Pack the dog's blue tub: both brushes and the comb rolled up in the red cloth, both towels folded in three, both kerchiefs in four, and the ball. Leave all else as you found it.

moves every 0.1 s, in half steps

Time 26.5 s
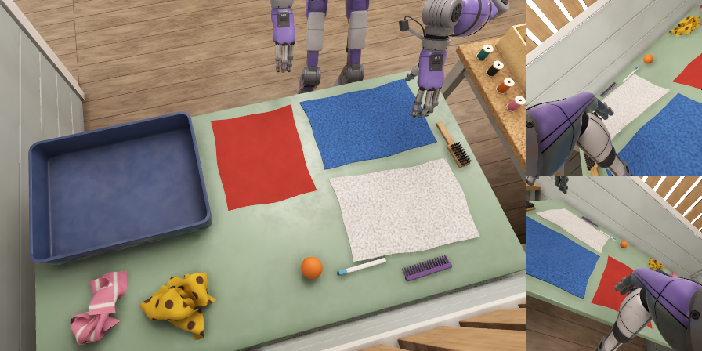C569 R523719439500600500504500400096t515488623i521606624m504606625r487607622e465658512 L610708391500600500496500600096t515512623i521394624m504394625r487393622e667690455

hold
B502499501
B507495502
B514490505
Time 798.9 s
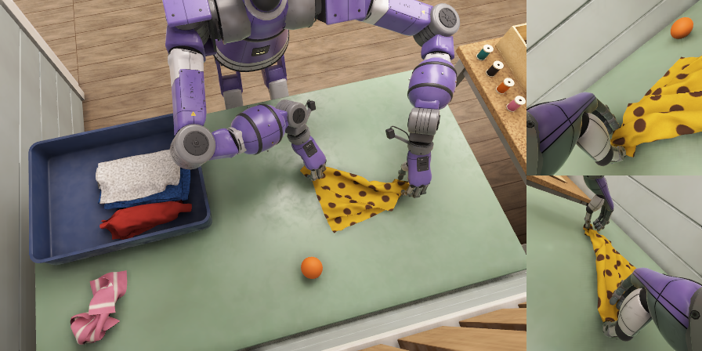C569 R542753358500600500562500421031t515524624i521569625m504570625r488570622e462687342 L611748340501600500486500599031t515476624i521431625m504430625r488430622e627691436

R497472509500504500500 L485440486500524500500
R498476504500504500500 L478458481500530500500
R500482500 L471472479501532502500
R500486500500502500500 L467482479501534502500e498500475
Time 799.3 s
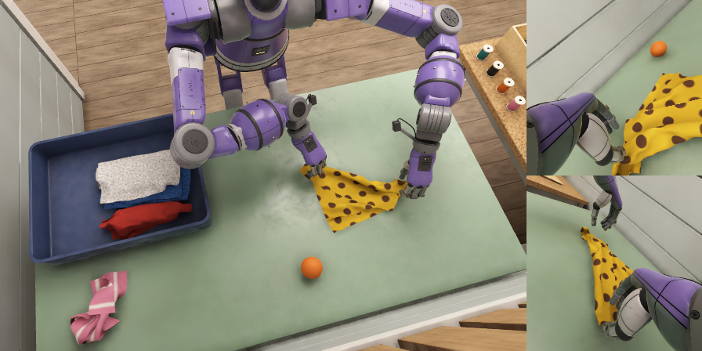C569 R541748359500600500560500420031t515524624i521569625m504570625r488570622e462684342 L606740336500600500508500600031t515476624i521431625m504430625r488430622e627689433

R500488500500502500500 L463488477500534500500
R500490500500502500500 L463488477500532500500
R501492497 L460490476500534500500
R501492497 L460492476498532501500
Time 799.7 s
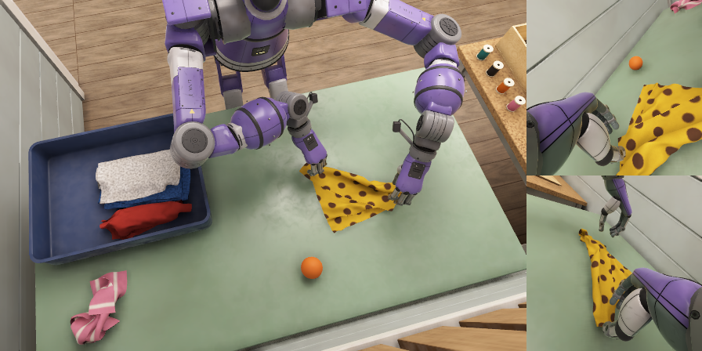C569 R542746359500600500559500419031t515524624i521569625m504570625r488570622e462683341 L597738331501600500533500594031t515476624i521431625m504430625r488430622e626691426

R501494497500502500500 L456494474498534501500
R499496498 L457496476500534500500
R502496499 L457498476500534500500
R502496499500502500500 L457500476500532500500
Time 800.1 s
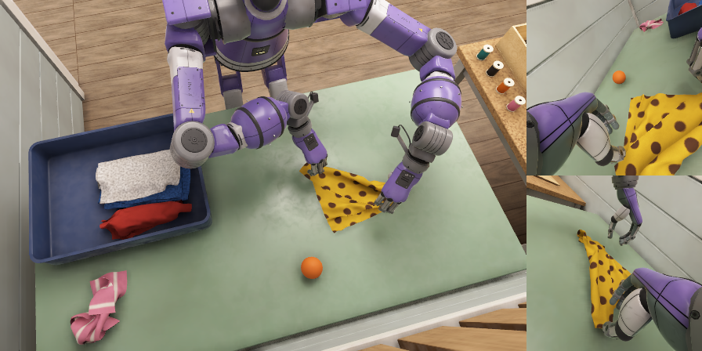C569 R542745358500600500558500418031t515524624i521569625m504570625r488570622e462683341 L588737326500600500556500583031t515476624i521431625m504430625r488430622e622694417

R501496497 L457502476500532500500
R501496497500502500500 L457506476500532500500
R501496497 L457510476500532500500
R502498496500502500500 L457512476500532500500
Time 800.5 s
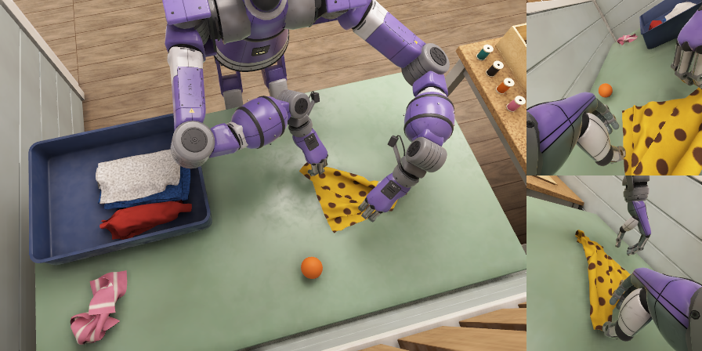C569 R542744358500600500557500418031t515524624i521569625m504570625r488570622e463683341 L578739320500600500574500567031t515476624i521431625m504430625r488430622e617697407

R502498496 L459514475500532500500
R502498496500502500500 L457518476500534500500
R501498494 L457520476500534500500
R501500494500502500500 L458524478500532500500
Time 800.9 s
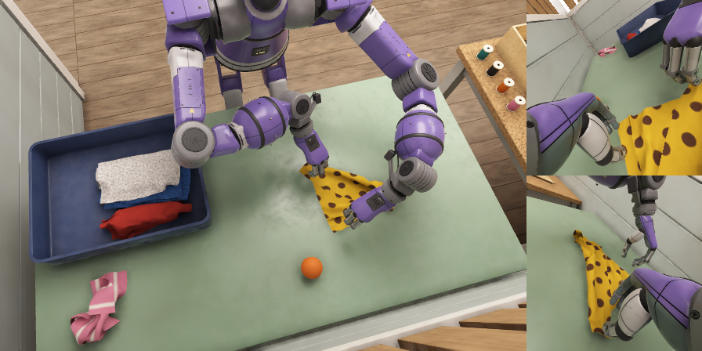C569 R542744357500600500556500417031t515524624i521569625m504570625r488570622e463682341 L569743315500600500589500546031t515476624i521431625m504430625r488430622e609699396

R502500496 L457526476500532500500
R502500496500502500500 L461524478499530498500
R502500496 L474516486499520498500
L491506497
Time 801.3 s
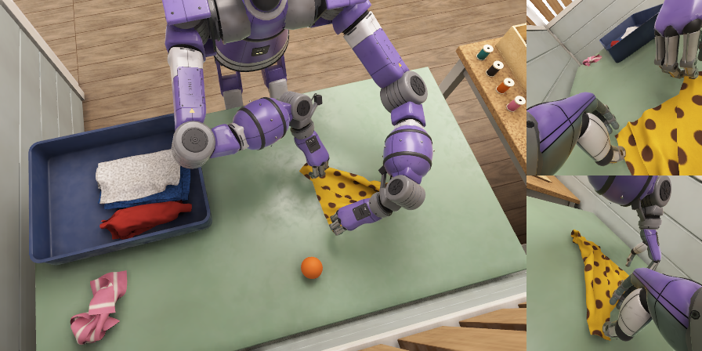C569 R543744356500600500555500416031t515524624i521569625m504570625r488570622e463682341 L562747312500600500596500529031t515476624i521431625m504430625r488430622e600700387

hold
hold
R498502501500486500500e488486496
R497502499500470500500 L500500500500498500500
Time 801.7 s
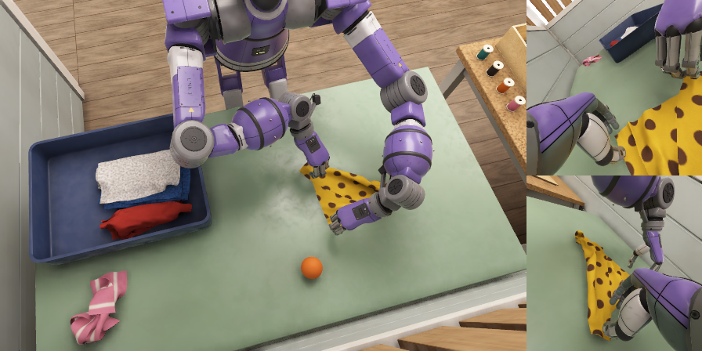C569 R543744356500600500561500420031t515524624i521569625m504570625r488570622e462681341 L562747312500600500596500529031t515476624i521431625m504430625r488430622e600700387

R496502498500464500500
R496502501500464500500 L501502502
R496502501500466500500
R497502499502466499500 L500502500500498500500
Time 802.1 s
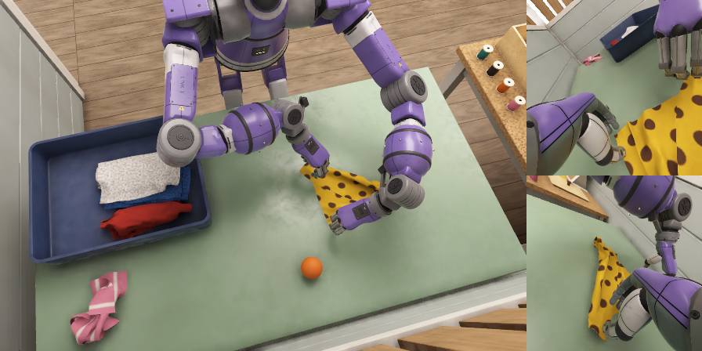C569 R542745356500600499579500439031t515524624i521569625m504570625r488570622e456678341 L562747312500600500595500530031t515476624i521431625m504430625r488430622e600700388

R497504499502464499500e476482500
R497504499500466500500
R497502499500466500500 L501502502
R497502499500466500500
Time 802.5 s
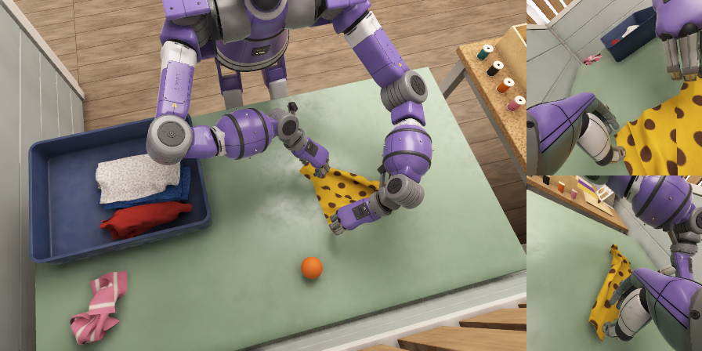C569 R541746356500600500593500462031t515524624i521569625m504570625r488570622e451675340 L562748312500600500595500531031t515476624i521431625m504430625r488430622e600701388

R496502501500466500500e492470498 L501502502500498500500
R496504501500466500500 Le506494501
R497504499502466499500
R497502499502464499500 L500500500
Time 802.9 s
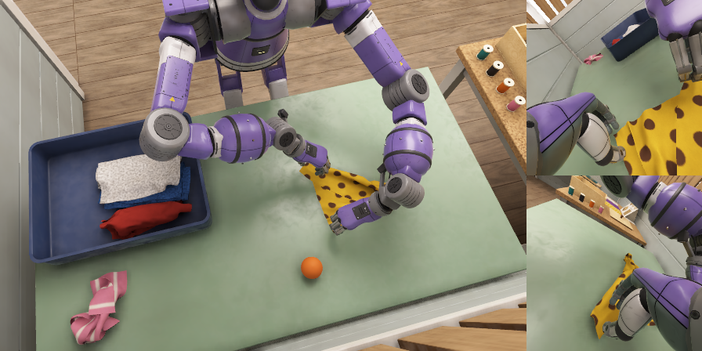C569 R540746356500600500599500487031t515524624i521569625m504570625r488570622e450668340 L562748312500600500595500532031t515476624i521431625m504430625r488430622e601700388

R496502501501466502500
R497502499501466502500 L500500500500498500500
R497504499500466500500e528458503 L500500500
R497502499500468500500e521470503 L501502502
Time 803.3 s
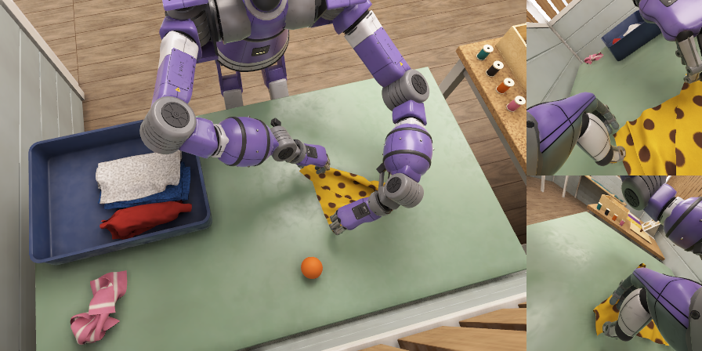C569 R540747356500600500599500514031t515524624i521569625m504570625r488570622e455659340 L562748312500600500595500532031t515476624i521431625m504430625r488430622e601700389

R499500498500480500500
R500500500
hold
hold
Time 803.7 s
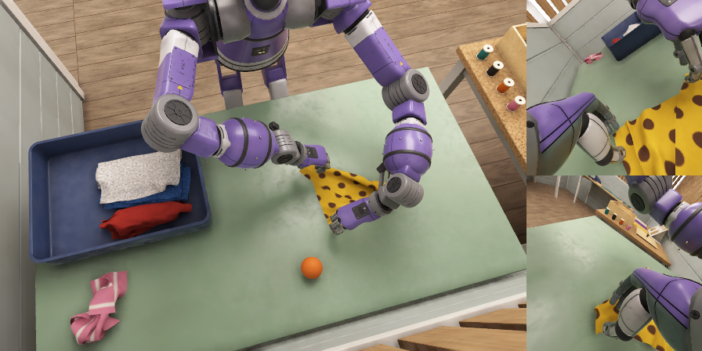C569 R540747356500600500598500519031t515524624i521569625m504570625r488570622e456657341 L563748312500600500595500532031t515476624i521431625m504430625r488430622e601700389

R503518501e498524497 L496514498
R506536501e494548494 L493530497
R503538501 L494534499
R500532500 L497528499
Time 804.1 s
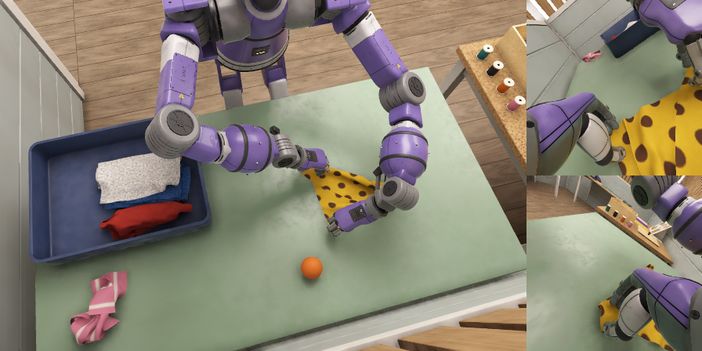C569 R540754356500600500598500519031t515524624i521569625m504570625r488570622e456664340 L561754312500600500595500532031t515476624i521431625m504430625r488430622e600702388

R501526502 L500524500
R500520500 L502520499
hold
R499506498 L500508500
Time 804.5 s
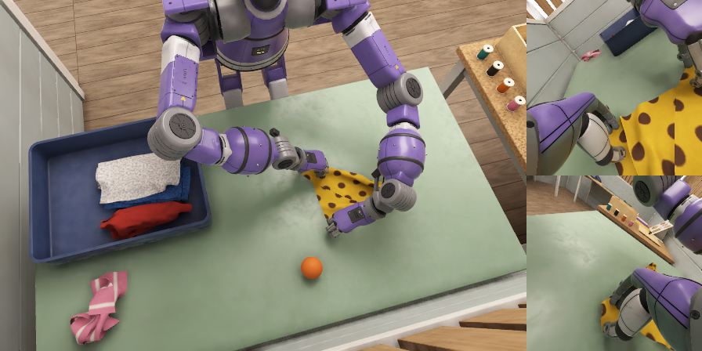C569 R541756356500600500598500519030t515524624i521569625m504569625r488570622e456667340 L561756312500600499595500532030t515476624i521432625m504431625r488430622e599703388

hold
Lt500499500
Rt500501500
Li500499501
Rt500503500i500499500m500498500r500497500 Lt500497500i500501500m500502500r500503500
Rt500505500i500496500m500496500r500495500 L503508501t500495500i500504500m500505500r500506500
R502506499m500496500r500495500 Li500504500
R503506501t500505500i500496500m500496500r500495500 L506508501t500495500i500504500m500505500r500506500
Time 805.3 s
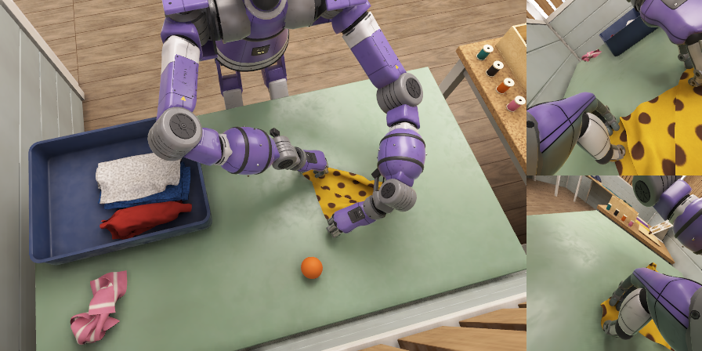C569 R541756356500600500598500519024t515527624i521566625m504566625r488565622e457667340 L561756312500600499595500532024t515474624i521434625m504435625r488436622e599703388

R503506501t500504500i500496500m500496500r500495500 L506508501t500495500i500504500m500505500r500506500
R503506501t500504500i500496500m500496500r500495500 L507508503t500495500i500504500m500505500r500506500
Rt500505500i500496500m500496500r500495500 Lt500495500i500504500m500505500r500506500
R502506499t500505500i500496500m500496500r500495500 L504508502t500495500i500504500m500505500r500506500
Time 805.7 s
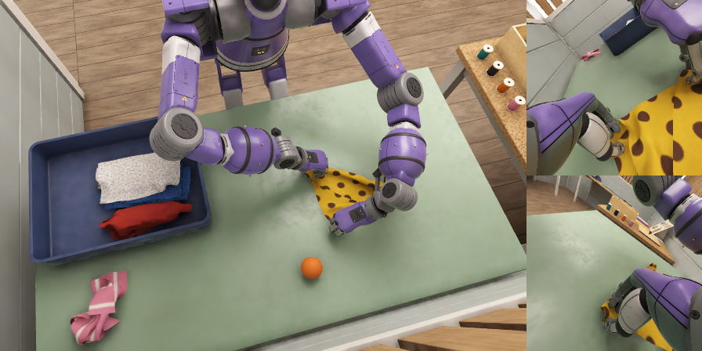C569 R541756356500600500598500519016t515530624i521562625m504561625r488559622e457667340 L562756312500600499595500532014t515469625i521439625m504441625r488443622e599703389

R504506499t500505500i500496500m500496500r500494500 L504508502t500494500i500504500m500505500r500506500
Rt500505500i500496500m500496500r500494500 L504508502t500494500i500505500m500505500r500506500
R503506501t500506500i500496500m500496500r500494500 L504508502t500493499i500505500m500505500r500506499
R503506501t500506499i500496500m500496500r500494500 L504508502t500492499i500505500m500505500
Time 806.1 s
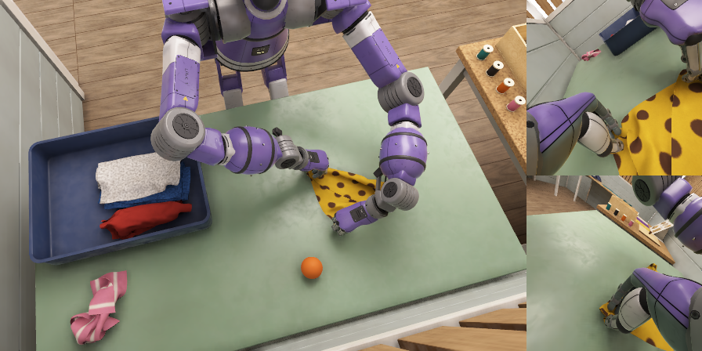C569 R542756357500600500598500519006t514535625i521557625m504556625r488552622e458667340 L563756313500600499595500532004t515465625i521444626m504447625r488451622e599703389

R503506501t501506499i500495500m500495500r500495500 Lt500493499i500505500m500505500
R504506499t501506500i500495500m500495500 L506508501t500495500i500505500m500505500r500501500
Ri500495500m500495500 L507508503t500494500i500506499
Rt500501499i500494499m500495500 Lt500492499i500502499
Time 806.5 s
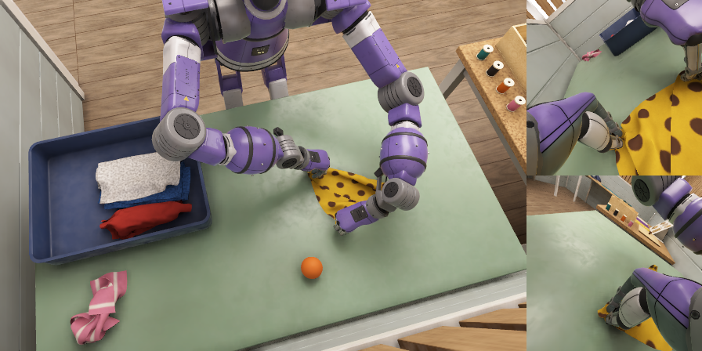C569 R543756357500600500598500519000t515538626i521553626m504550625r488547622e459668340 L563756313500600499595500532000t515461626i522447626m504451626r488453621e600703389

Rt500505499i500497499m500499500 Lt500490497i499507498m501504498
Rt502516495i499492497m500497498 Lt501480492i498514495m501507496
Rt503527490i499488495m501495497 Lt503471486i497520492m501510495
Rt504532485i498485493m501492496 Lt503468485i498520491m501511494
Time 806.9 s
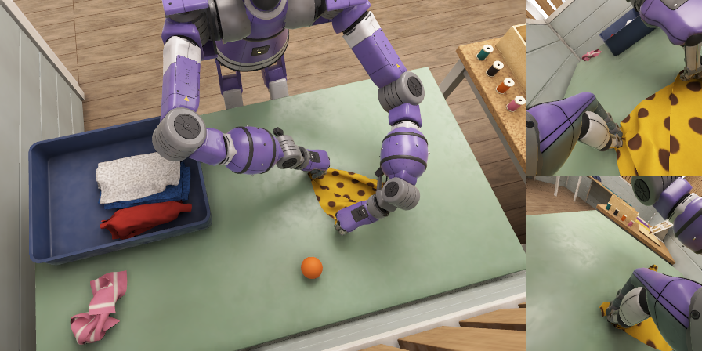C569 R543756357500600500598500519000t513543624i521547624m504547624r488547622e459668340 L564756313500600499595500532000t516460625i522449626m504452626r488453621e600703389

Rt505529486
hold
Li497521491
Rt505526488
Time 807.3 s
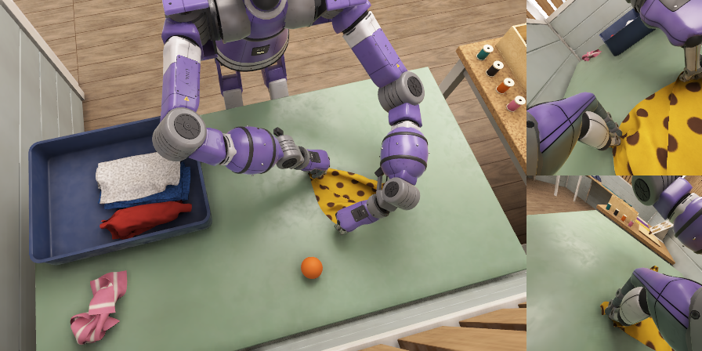C569 R543756357500600500598500519000t513546623i522547625m504547625r488547622e459668340 L564756313500600499595500533000t514456624i521447627m503452626r488453621e600703389

hold
hold
Rt505526487m501492496
R500504500 L501506502
R499496498 L501498502
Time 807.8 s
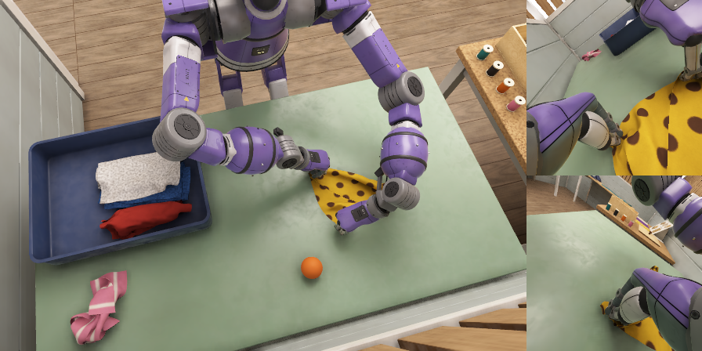C569 R543756357500600500598500519000t513547624i522548625m503548625r488547622e459668340 L564756313500600499595500532000t514456624i523448626m503452626r488453621e600703389

R499488498 L501490502
R499480498 L501482502
R500478500t505526488 L499480503
R500480500 L498480501
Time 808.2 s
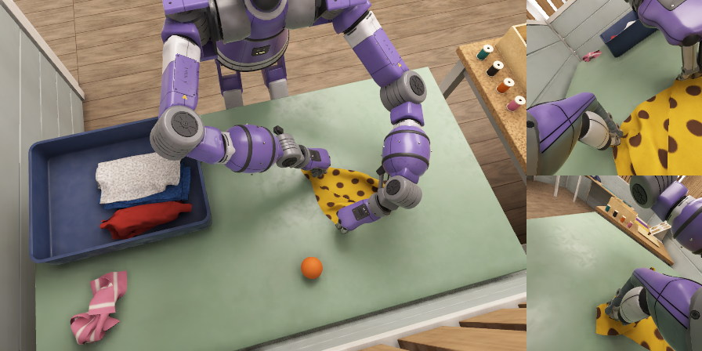C569 R543753356500600500598500519000t513548623i522548625m503548625r488547622e458665340 L564753313500600500595500532000t514456624i523448626m503452626r488453621e601702390

R499480498 L500480500
R499480498i496484492e498480501 L500478500
R499482498t502496501i498500500m501501500r500502500e498480501 L501480502
R500490500t502495501i498502500m501502500r500504500
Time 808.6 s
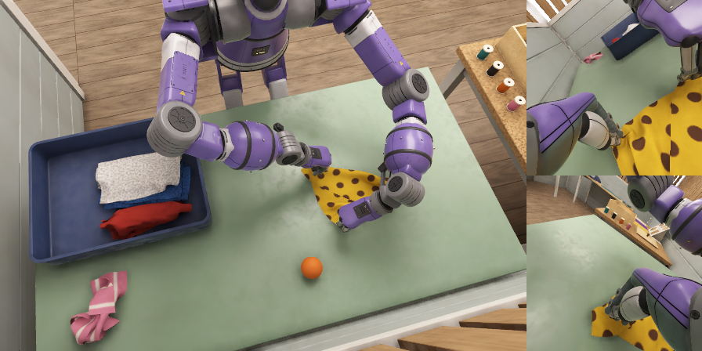C569 R543749356500600500598500519000t513547624i523550626m503549625r488547622e457661340 L564749313500600499595500532000t514456624i523448626m503452626r488453621e602701390

L500498500
hold
Rt502503499i500499500
Rt501502499i501500500
Rt501501499i501501500m500501500
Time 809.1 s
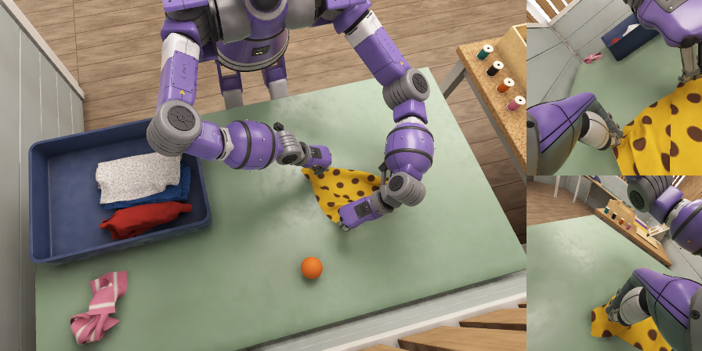C569 R543748356500600500598500519000t513544624i522550626m504550625r488551622e457661340 L564748313500600500595500532000t514456624i523448626m503452626r488453621e602701390

Rt501500499
hold
hold
Rt501502499
Rt501503499m500499500
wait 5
Rt501502499
hold
Ri501503501
Rt501503499
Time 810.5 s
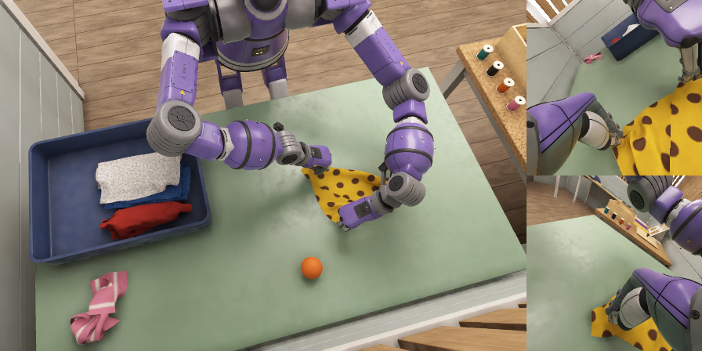C569 R543748356500600500598500519000t512542623i522548625m504550625r488551622e457661340 L564748313500600500595500532000t514456624i523448626m503452626r488453621e602701390

R497498499 L500498500
R487490492501510497500t501497500i501507501m500504500r499505500 L499486503
R473478482501522494500t500485501i502517502m500513501r499515501 L501470504498500501500
R465472480503528493500t500476501i502527502m500518501r500519500 L502462506497502502500
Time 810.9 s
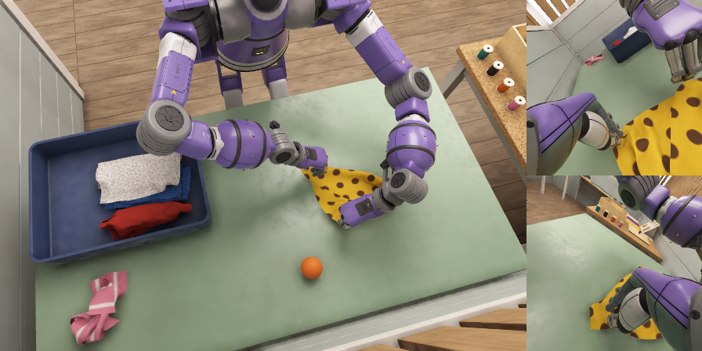C569 R539745354503600500600497508011t513533624i523559627m504559626r487561623e452661340 L564744314500600499595501532000t514456624i523448626m503452626r488453621e603700390

R465472480504528492500t501479500i501521499m500518499 L503460508498502504500
R467474479504528492500t501489500i498512498m500512499r501510499 L503460508498502504500
R467474479503528491500 L503458508495502503500e518482509
R467472479505528489500i498501499 L502456511495502503500
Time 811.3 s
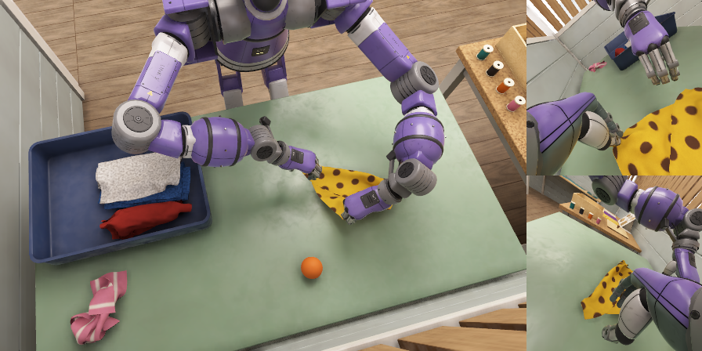C569 R532739349510599502599491487042t514518624i522576626m504574625r488574622e436664343 L564735316497600496595504531000t514456624i523448626m503452626r488453621e607697392

R469474480505526489500i499499500 L501456512495502503500
R471476479507526488500t501501500r500501500 L502454511495502503500
R475476481508526487500 L502454511495504503500
R478478481508524487500t501501500 L502454513496504505500
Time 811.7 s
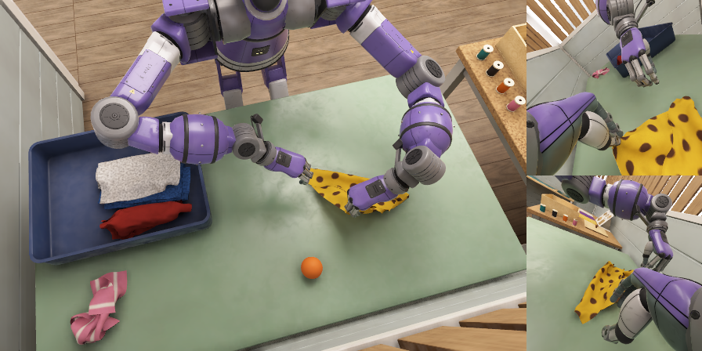C569 R526733345520598505593483467041t514518624i521575626m504574625r488575622e423668348 L565725318495600492596508528000t514456624i523448626m503452626r488453621e610694394

R479478480509524484500 L500454514494502506500
R479478480509522482500 L501458516493502504500
R479478483512520482500 L501458516493502504500
R482480483514520481500 L500458514493502504500
